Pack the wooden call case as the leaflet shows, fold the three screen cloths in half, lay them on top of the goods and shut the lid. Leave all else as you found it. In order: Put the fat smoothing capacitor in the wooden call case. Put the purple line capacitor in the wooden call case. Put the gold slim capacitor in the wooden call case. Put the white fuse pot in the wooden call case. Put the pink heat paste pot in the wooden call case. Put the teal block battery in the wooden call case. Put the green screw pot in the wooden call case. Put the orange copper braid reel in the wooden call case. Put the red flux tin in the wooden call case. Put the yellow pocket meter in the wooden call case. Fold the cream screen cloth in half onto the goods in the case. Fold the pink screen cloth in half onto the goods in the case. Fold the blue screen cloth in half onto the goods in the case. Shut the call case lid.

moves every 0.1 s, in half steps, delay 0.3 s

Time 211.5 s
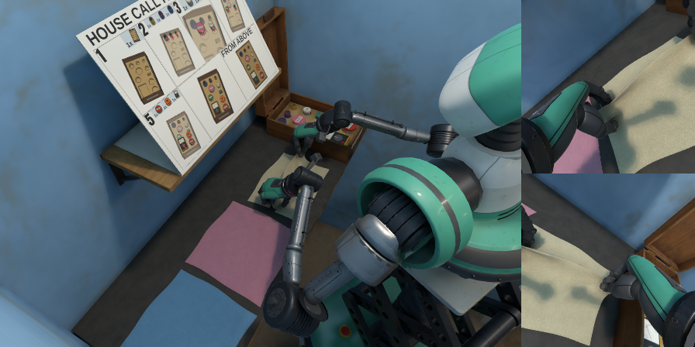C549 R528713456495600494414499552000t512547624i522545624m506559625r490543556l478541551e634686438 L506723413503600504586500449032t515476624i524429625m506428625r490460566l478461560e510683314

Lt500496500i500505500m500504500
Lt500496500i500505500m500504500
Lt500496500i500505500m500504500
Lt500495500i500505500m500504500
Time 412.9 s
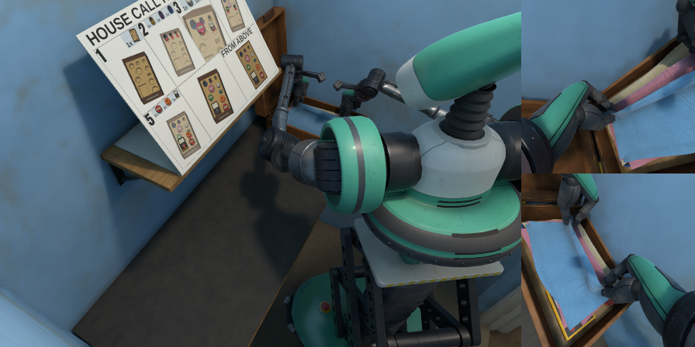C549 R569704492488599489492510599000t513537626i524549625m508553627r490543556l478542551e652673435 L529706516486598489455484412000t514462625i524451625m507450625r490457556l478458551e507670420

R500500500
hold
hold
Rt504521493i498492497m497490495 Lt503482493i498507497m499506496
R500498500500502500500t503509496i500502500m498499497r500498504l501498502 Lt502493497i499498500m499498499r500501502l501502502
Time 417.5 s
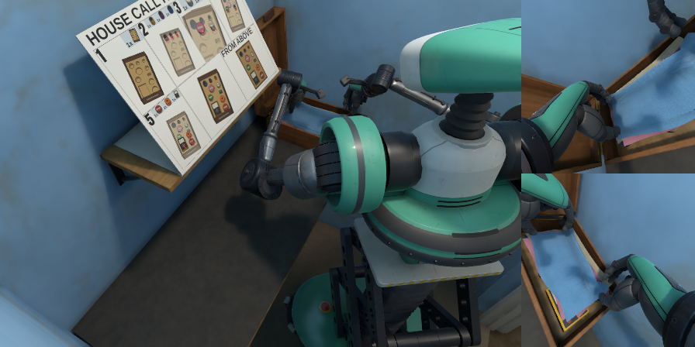C549 R571694488487599499495501600027t515526624i524568625m507568625r490540566l478539559e656672435 L525699502488598517459511409055t515488625i524418626m506418625r490460566l479461559e493681397

R507494468510502496500 L490512409499488497500
R507496473510502497500 L495514422496486498500
R505498478507502499500 L500516437494486500500
R505498483505502498500 L503514451494488500500
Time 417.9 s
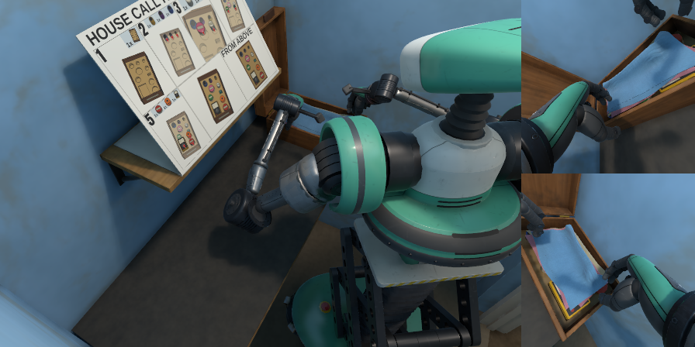C549 R573692481489599507497493600027t515526624i524568625m507568625r490540566l478539559e659674433 L521699481488596525465520408056t515489625i524418626m506418625r490460566l479461559e485683373

R503498488 L503510467496492498500
R501498492 L500506478498496499500
hold
hold
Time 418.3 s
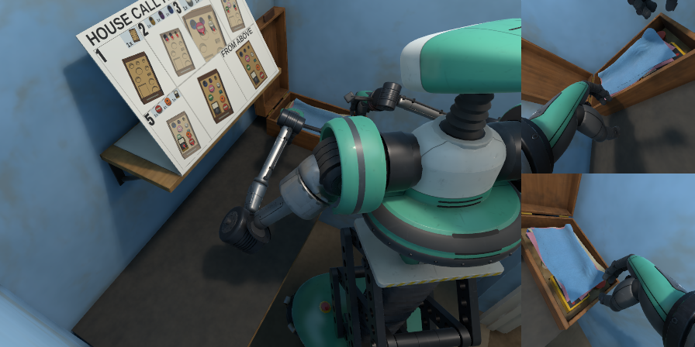C549 R575692476491599513499487599027t515526624i524568625m507568625r490540566l478539559e660675432 L521702467487597522473518405056t515489625i524418626m506418625r490460566l479461559e484682360

hold
hold
R500498500502500501500 L500502500
R500494500e496502494
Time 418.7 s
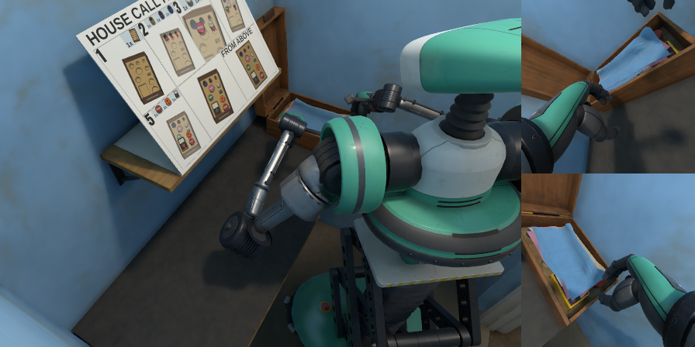C549 R575692475491599513499487599027t515526624i524568625m507568625r490540566l478539559e660675432 L521703464488597521475517405056t515489625i524418626m506418625r490460566l479461559e484682358

R500488500e491504485 Le509496495
R500482500e488500482 Le510490491
R501478498e489494480 Le510484491
R501474498e491488481 L501502498e508478490
R501470498e489482480 Le509474489
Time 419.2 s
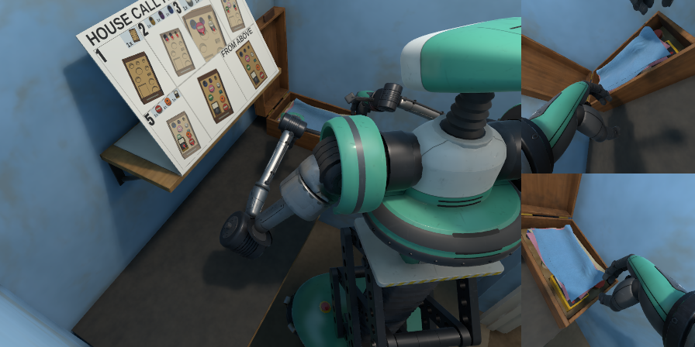C549 R575690475491599514499486599027t515526624i524568625m507568625r490540566l478539559e660675430 L521703464487597521475517405056t515489625i524418626m506418625r490460566l479461559e485682357

R500466500e489478478 Le511472489
R500464500e489472478 L500502500e512468487
R500462500e489468478 Le512466487
R500458500e489466478 Le513464488
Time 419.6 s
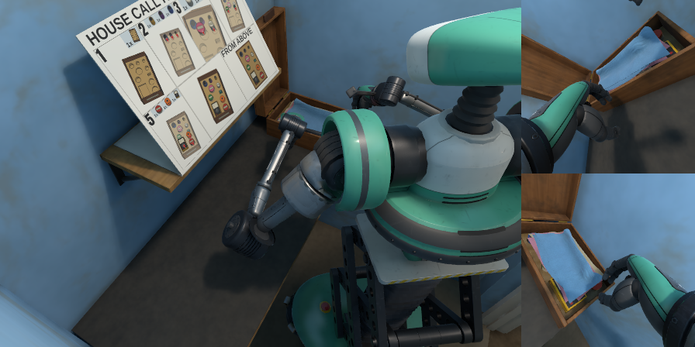C549 R575685475491599514499486599027t515526624i524568625m507568625r490540566l478539559e658673426 L521703464487597521475517405056t515489625i524418626m506418625r490460566l479461559e487678356

R501458498e489464480 Le513464490
R500456500e490464481 Le513464490
R500456500e488466482 Le512464492
R500456500e488466482 L500500500e514464493
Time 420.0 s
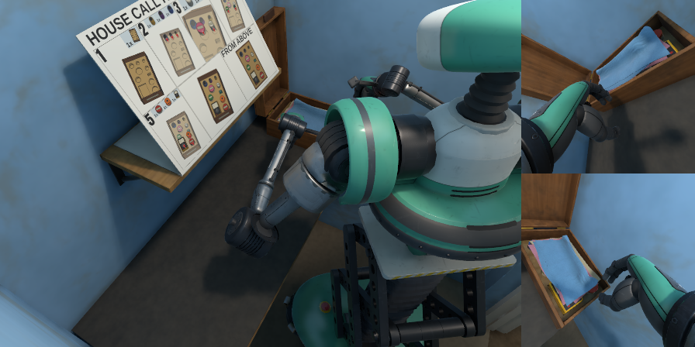C549 R575677475491599514499486599027t515526624i524568625m507568625r490540566l478539559e655667422 L521703464487597521475517405056t515489625i524418626m506418625r490460566l479461559e489671353

R500458500e488464482 Le513464495
R500458500e490464483 Le513464495
R501460498e490464483 Le513464495
R500464500e490466483 Le514464497
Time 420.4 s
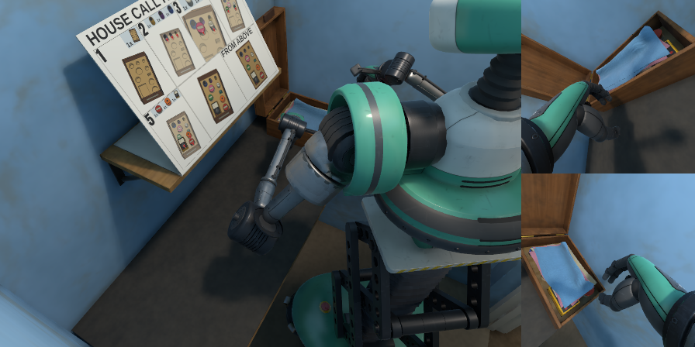C549 R575667475491599514499486599027t515526624i524568625m507568625r490540566l478539559e653660418 L521703464487597521475517405056t515489625i524418626m506418625r490460566l479461559e492663352

R500466500e490470483 L500498500e512468496
R500470500e489476485 Le512472498
R500474500e488482487 Le509478499
R500478500e487486488 L500498500e506482500
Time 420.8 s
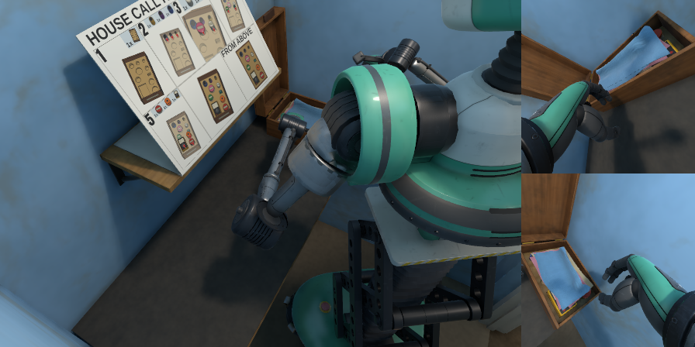C549 R575660475491599514499486599027t515526624i524568625m507568625r490540566l478539559e651652415 L521703464487597521475517405056t515489625i524418626m506418625r490460566l479461559e494656351

R500484500e487492488 Le504486500
R500488500e487496488
Re489502489
hold
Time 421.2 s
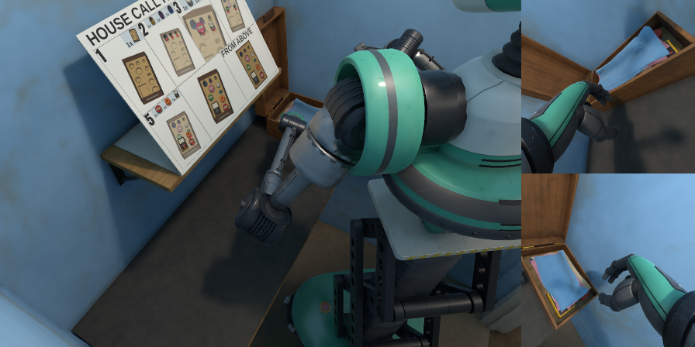C549 R575653475491599514499486599027t515526624i524568625m507568625r490540566l478539559e649648411 L521703464487597521475517405056t515489625i524418626m506418625r490460566l479461559e496651351

hold
hold
hold
B499500503
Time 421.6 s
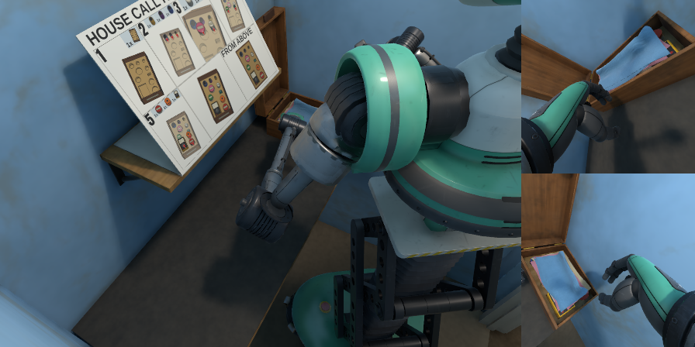C549 R575652475491599514499486599027t515526624i524568625m507568625r490540566l478539559e647648409 L521703464487597521475517405056t515489625i524418626m506418625r490460566l479461559e497650351

B498500512
B496501524
B494501537
B491502547
B490502557
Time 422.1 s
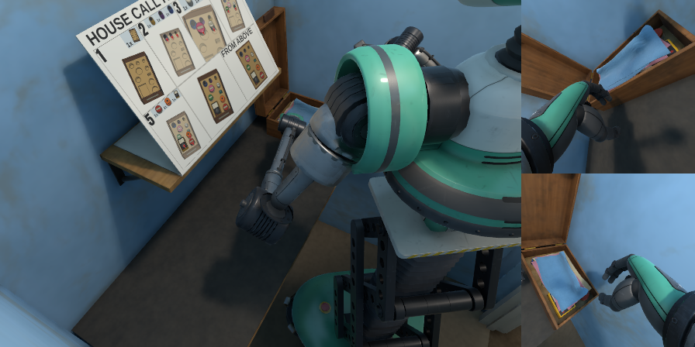C549 R573652475490599514498486599027t515526624i524568625m507568625r490540566l478539559e647648410 L520703463487597521476517404056t515489625i524418626m506418625r490460566l479461559e497650349

B488502566
B487501573
B486502577
B486502580
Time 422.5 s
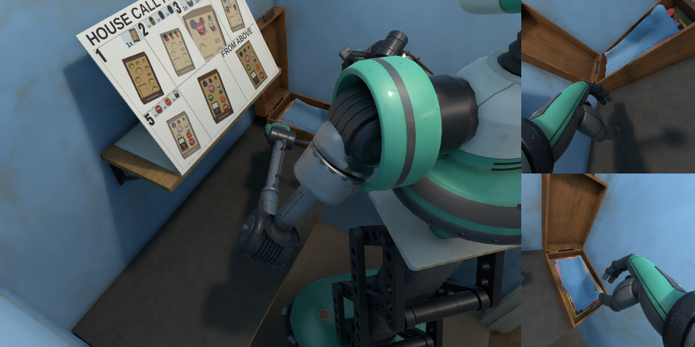C549 R558652468489599512485486598027t515526624i524568625m507568625r490540566l478539559e639648413 L507703450485597519489517402056t515489625i524418626m506418625r490460566l479461559e499650334

B486502582
B486502581
B487502577
B487502572
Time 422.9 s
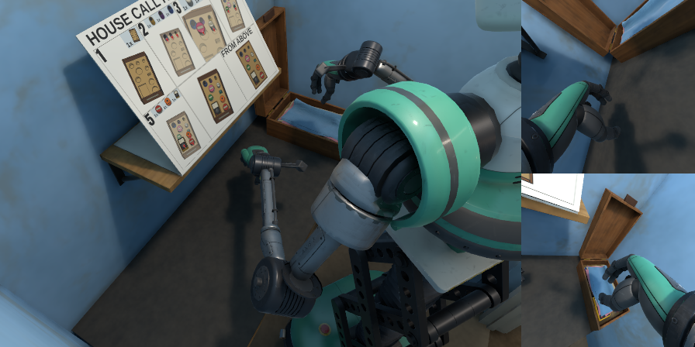C549 R538652455487599510467486593027t515526624i524568625m507568625r490540566l478539559e626648417 L491703427481597516508517402056t515489625i524418626m506418625r490460566l479461559e506650308

B488501565
B490501557
B492501546
B494502535
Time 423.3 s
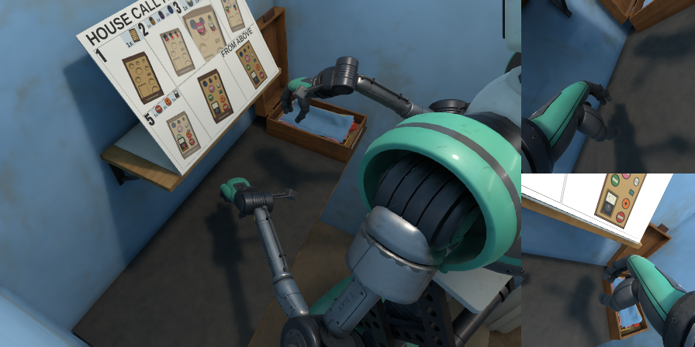C549 R515652432485599506444486582027t515526624i524568625m507568625r490540566l478539559e612648417 L477703393478597511532517407056t515489625i524418626m506418625r490460566l479461559e520650285

R499500503 B496501524
B498500512
hold
hold
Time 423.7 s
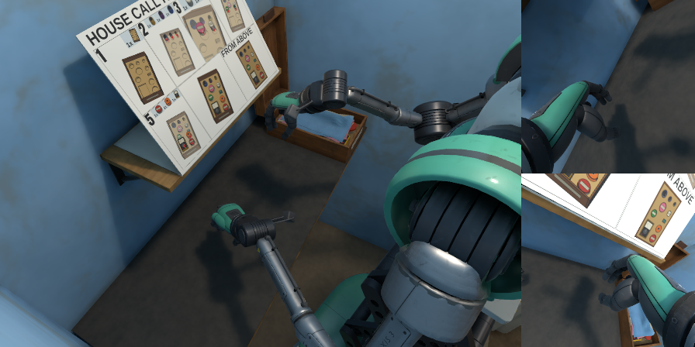C549 R506652417484599504433486573027t515526624i524568625m507568625r490540566l478539559e604648416 L473703373477597507545517412056t515489625i524418626m506418625r490460566l479461559e531650272

hold
hold
hold
E495501
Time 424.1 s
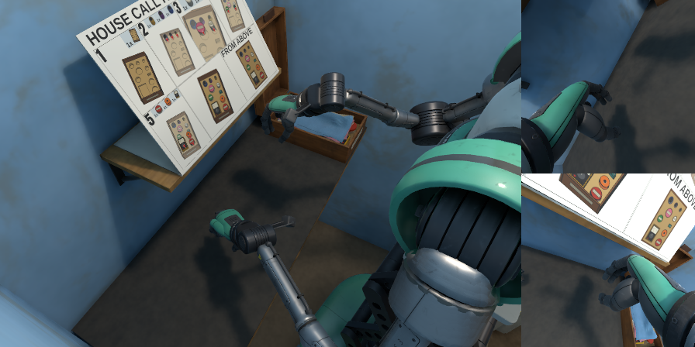C549 R504652415484599504432486572027t515526624i524568625m507568625r490540566l478539559e603648416 L473703370476597507547517413056t515489625i524418626m506418625r490460566l479461559e532650270

E475505
E444512
E409520
E380526
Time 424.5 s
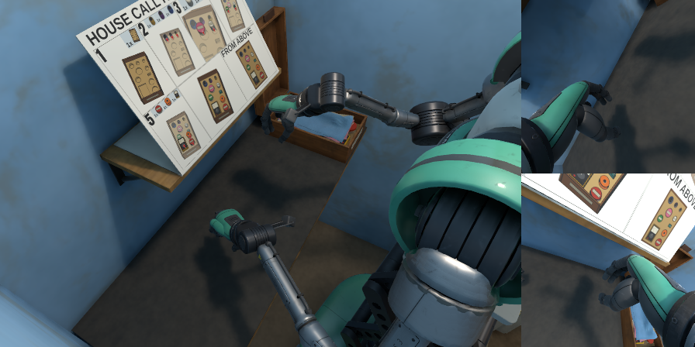C549 R504652415484599504432486572027t515526624i524568625m507568625r490540566l478539559e603648416 L473703370476597507547517413056t515489625i524418626m506418625r490460566l479461559e532650271

E365530
E366530
E383526
E414519
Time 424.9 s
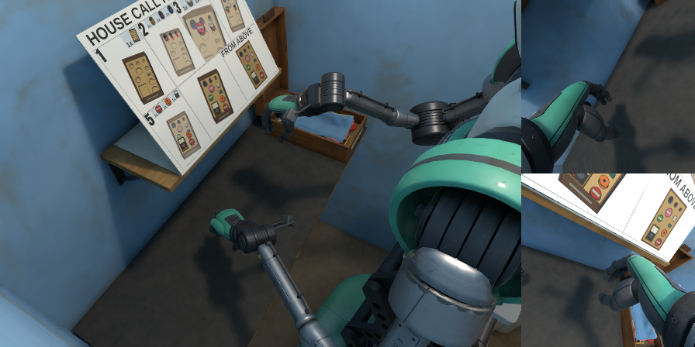C549 R504652415484599504432486572027t515526624i524568625m507568625r490540566l478539559e603648416 L473703370476597507547517413056t515489625i524418626m506418625r490460566l479461559e532650271

hold
hold
hold
hold
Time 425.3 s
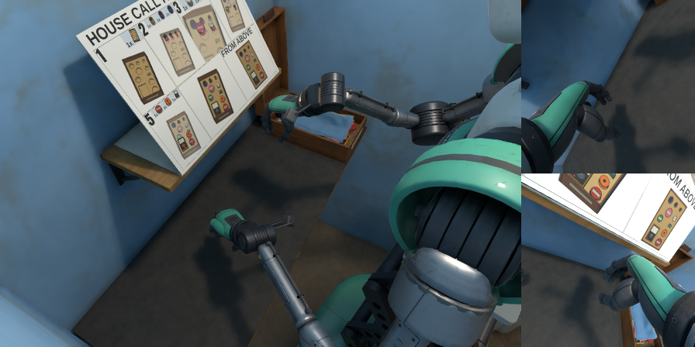C549 R504652415484599504432486572027t515526624i524568625m507568625r490540566l478539559e603648416 L473703370476597507547517413056t515489625i524418626m506418625r490460566l479461559e532650270

hold
hold
hold
R508496510i500501500e507492520
R518490521502500499500e515484539
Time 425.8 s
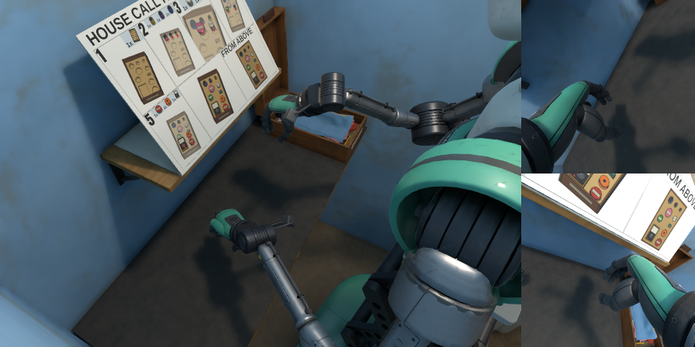C549 R504652415484599504432486572027t515526624i524568625m507568625r490540566l478539559e603648416 L473703370476597507547517413056t515489625i524418626m506418625r490460566l479461559e532650270

R529484534505498497500e523486541
R537480542505498497500e529490532
R547474553507496498500e540492532
R555470563507496496500e547488536
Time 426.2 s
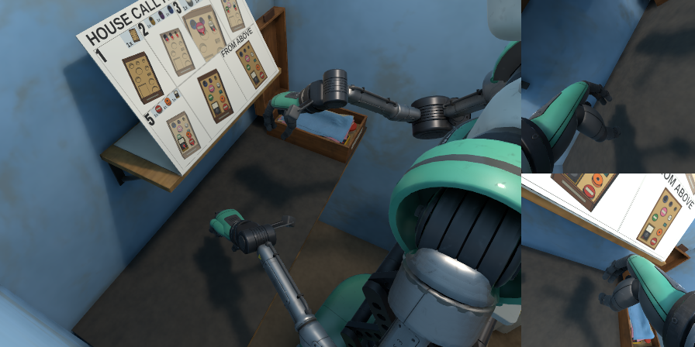C549 R507651417484599505431485571028t515526624i524568625m507568625r490540566l478539559e604646420 L473703370477597507547517413056t515489625i524418626m506418625r490460566l479461559e532650270

R557468569507496496500e548486538
R556462575509498496500e548482540
R550460580511498497500
R544456583511496497500
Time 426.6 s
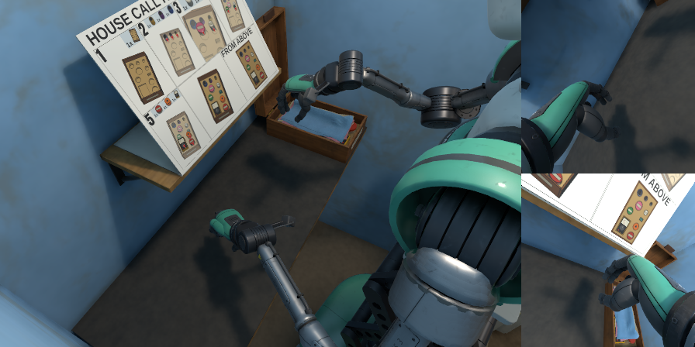C549 R515646428486599509430484569028t515526624i524569625m507568625r490540566l478539559e612644427 L473703370477597507547517413056t515489625i524418626m506418625r490460566l479461559e532650271

R539456584511496497500
R537454583511498497500
R535454585511498497500
R531454586511496497500
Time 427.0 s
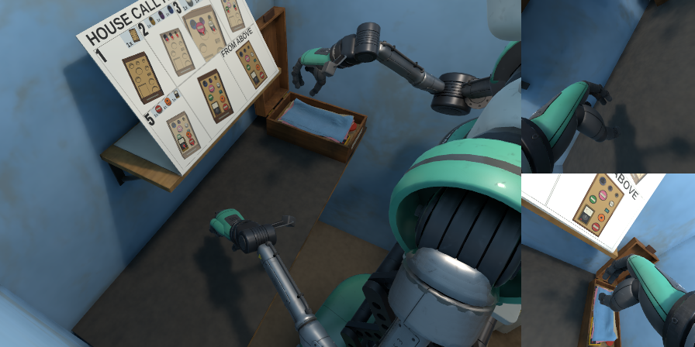C549 R527637447488598516427480566028t515526624i524569625m507568625r490540566l478539559e621640435 L473703370476597507547517413056t515489625i524418626m506418625r490460566l479461559e532650270

R521458590511496497500
R510460593513496497500e504476517
R496462594513494499500
R486466593511492498500
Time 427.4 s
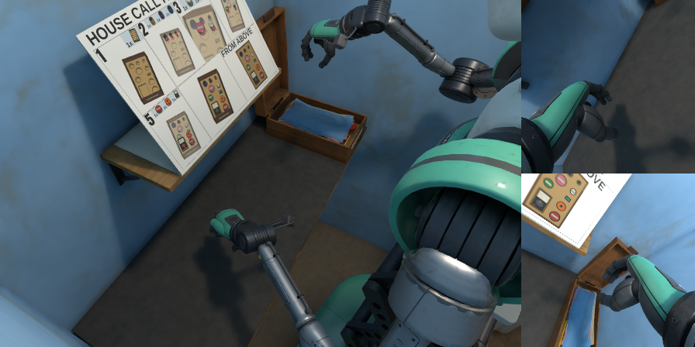C549 R533629462490597523426477563028t515526624i524569625m507568625r490540566l478539559e627634441 L473703370476597507547517413056t515489625i524418626m506418625r490460566l479461559e532650270

R477468595511494498500
R471470594511494498500
R462474590511494498500
R451480585508494500500
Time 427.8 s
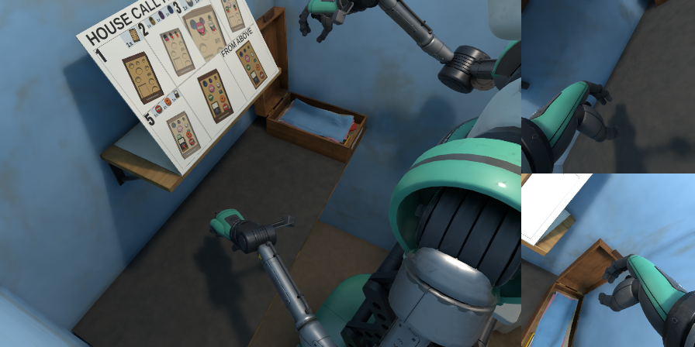C549 R532620485491595531422474557028t515526624i524569625m507568625r490540566l478539559e626628445 L473703370476597507547517413056t515489625i524418626m506418625r490460566l479461559e532650271

R444486571
R443492558504496501500
R450496543
R461496534502498500500
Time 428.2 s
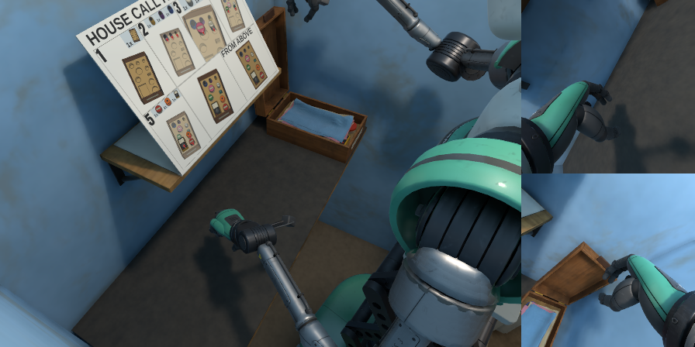C549 R523615503490593535420472552028t515526624i524569625m507568625r490540566l478539559e618621448 L473703370476597507547517413056t515489625i524418626m506418625r490460566l479461559e532650271

R474496522
R484498515
R492500506502500500500
hold
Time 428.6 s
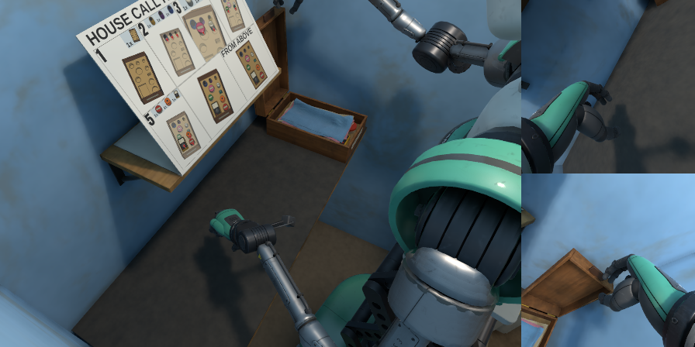C549 R514614512490593536419471550028t515526624i524569625m507568625r490540566l478539559e607614449 L473703370476597507547517413056t515489625i524418626m506418625r490460566l479461559e532650271

hold
R493502504498498500500
R485504513
R472508522496496501500
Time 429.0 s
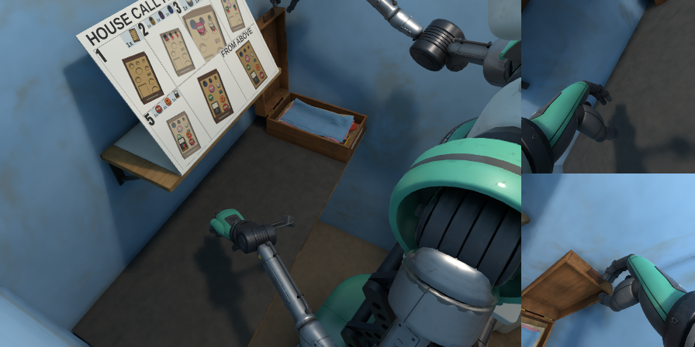C549 R513613514490592537419471550028t515526624i524569625m507568625r490540566l478539559e604613448 L473703370476597507547517413056t515489625i524418626m506418625r490460566l479461559e532650271

R464510528495496503500
R467516527496496501500
R472518520496496501500
R480516514498496501500
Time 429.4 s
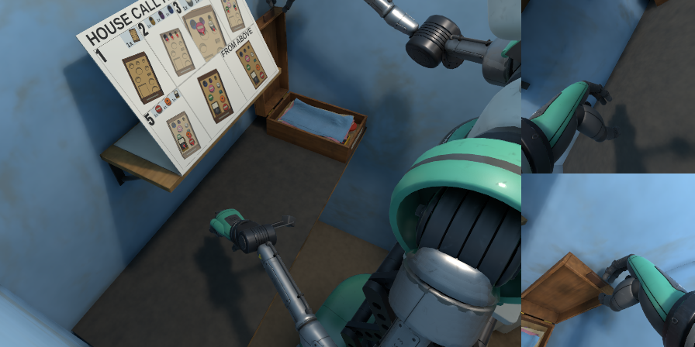C549 R509615517489593534418472549028t515526624i524569625m507568625r490540566l478539559e601610448 L473703370476597507547517413056t515489625i524418626m506418625r490460566l479461559e532650271

R487510509500498502500
hold
hold
hold
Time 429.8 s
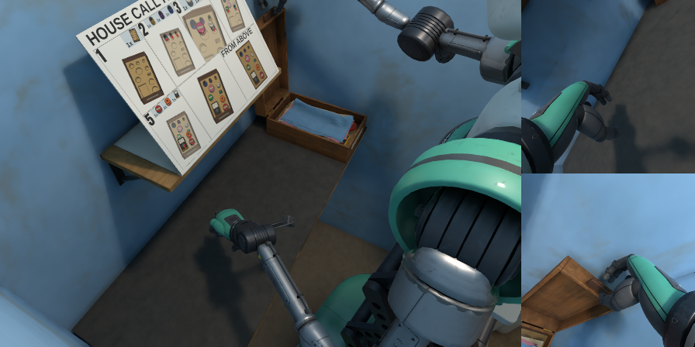C549 R503618521487594531416473548028t515526624i524569625m507568625r490540566l478539559e594604446 L473703370476597507547517413056t515489625i524418626m506418625r490460566l479461559e532650271

R500502500
R500508500
R500512500
R502512500
R502510500
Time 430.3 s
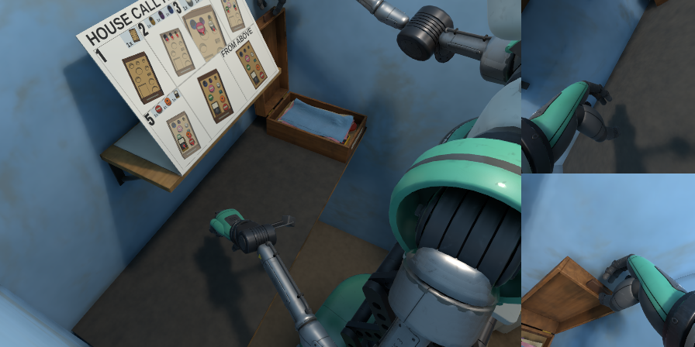C549 R503618521487594532416472548028t515526624i524569625m507568625r490540566l478539559e593604446 L473703370476597507547517413056t515489625i524418626m506418625r490460566l479461559e532650271

R502510499
R500510498
R500510500
R500510500
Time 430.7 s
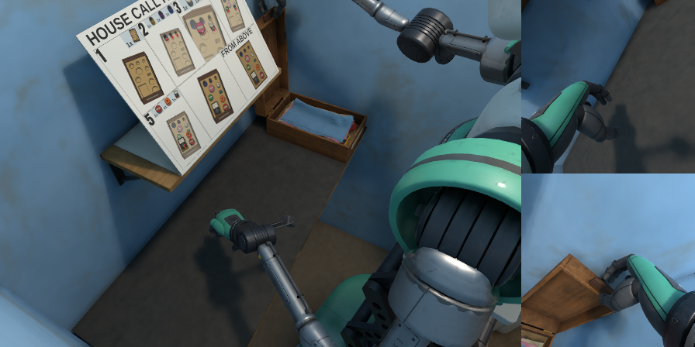C549 R503621521487594532416473548028t515526624i524569625m507568625r490540566l478539559e594605446 L473703370476597507547517413056t515489625i524418626m506418625r490460566l479461559e532650271

hold
R500502500
hold
hold
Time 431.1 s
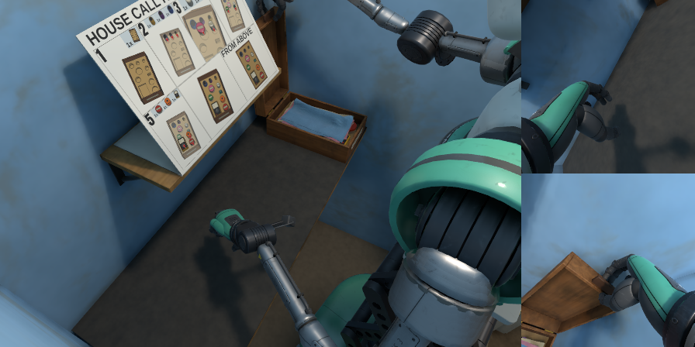C549 R503623521487594531416473548028t515526624i524569625m507568625r490540566l478539559e594606446 L473703370476597507547517413056t515489625i524418626m506418625r490460566l479461559e532650271

Rt500502500i500499500m500498500
Rt500505500i500496500m500495500
hold
Rt500504500i500496500m500495500
Rt500504500i500496500m500495500
Ri500496500m500495500
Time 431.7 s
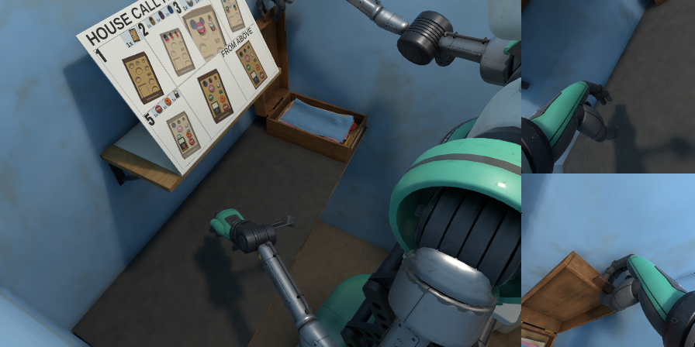C549 R503624521487594532416473548024t515528624i524567625m507566625r490540566l478539559e594606445 L473703370476597507547517413056t515489625i524418626m506418625r490460566l479461559e532650271

Rt500504500i500496500m500495500
Rt500504500i500495500m500499500
Rt500499500i500495500
Rt500499500i500495500
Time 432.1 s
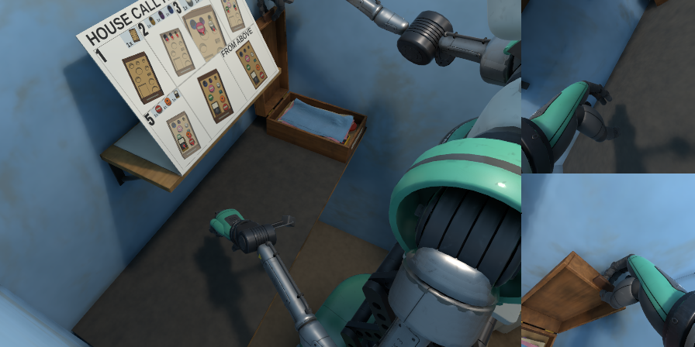C549 R503624521487594532416472548013t515533624i524562625m507560625r490540566l478539559e594606445 L473703370476597507547517413056t515489625i524418626m506418625r490460566l479461559e532650271

Rt500503499i499499499m499497499
Rt501510498i499498499m499495499r500500499l501500499
Rt502514496i499496498m499494497r500500497l501500497
Rt502513496i499494498m500493497
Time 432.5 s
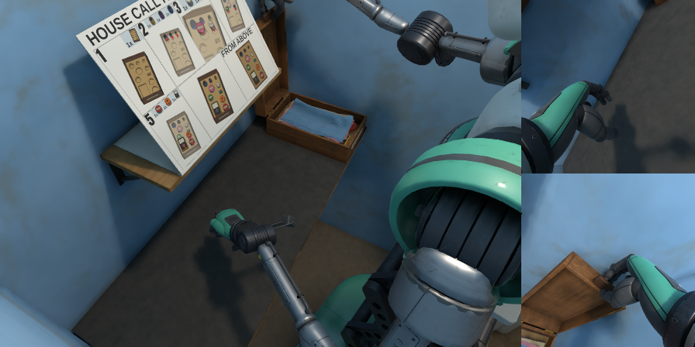C549 R503624521487594532416472548011t515533625i524558626m507560626r490540566l478539559e594606445 L473703370476597507547517413056t515489625i524418626m506418625r490460566l479461559e532650271

Rm500492497r500500497l501500497
Ri499494498r500500497l500500498
Rt501509497l500500498
Rr500500497l500500498
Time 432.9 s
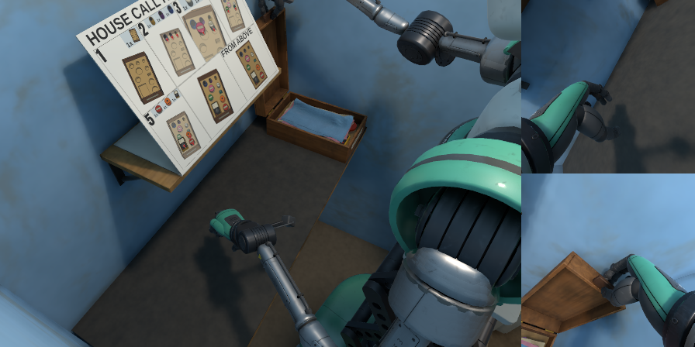C549 R503624521487594531416473548004t515539623i524557625m506558625r490540563l479539557e594606445 L473703370476597507547517413056t515489625i524418626m506418625r490460566l479461559e532650271

hold
R502500500r500501497l500501498
R507500496
R516500492501500502500
R526500486503500505500m499493496r499501498l500501498
R533500481504500507500
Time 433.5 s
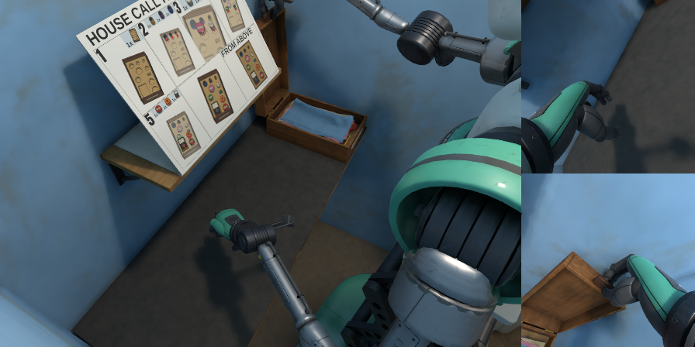C549 R503623521487594531416473548004t515539623i524557625m507558626r490540559l479539554e594606445 L473703370476597507547517413056t515489625i524418626m506418625r490460566l479461559e532650271

R541500477504500509500
R547502474506500510500t502509497r500502499l500501500
R555506470506500510500
R562508466508500510500
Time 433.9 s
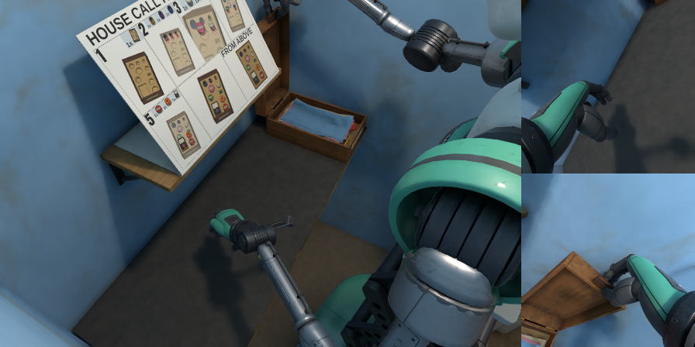C549 R507623518484593533417469547004t515539623i524557625m506558625r490541556l478541551e601613447 L473703370477597507547517413056t515489625i524418626m506418625r490460566l479461559e532650270

R567512463507500512500
R569516463507500512500e596540486
R567520463507500512500e597534480
R567524463507500512500e595530474
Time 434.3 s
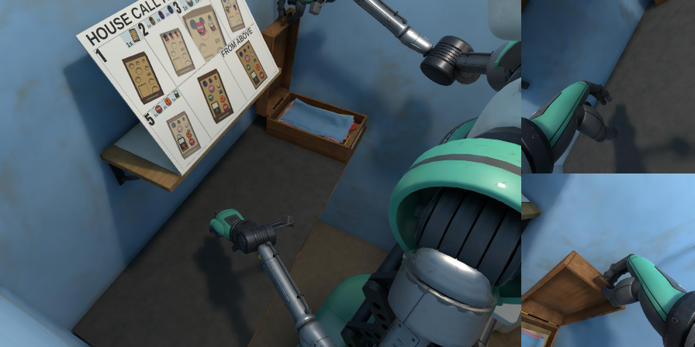C549 R518624512477590538420461545004t515539623i524557625m506558625r490543556l478542551e616624446 L473703370477597507547517413056t515489625i524418626m506418625r490460566l479461559e532650270

R566528465507500512500e592528467
R564532464507500512500e590524460
R559534467507502512500e583522454
R557536469508502510500t500511496m500495498e574520450
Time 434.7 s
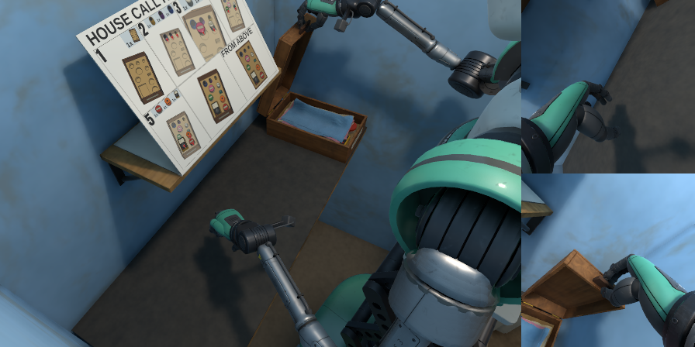C549 R531627505469585543424451543004t515538624i524557625m506557625r490543556l478542551e636632443 L473703370477597507547517413056t515489625i524418626m506418625r490460566l479461559e532650270

R550538473506500510500e562520449
R545536476504500507500
R538534480504502507500
R532532485505502505500
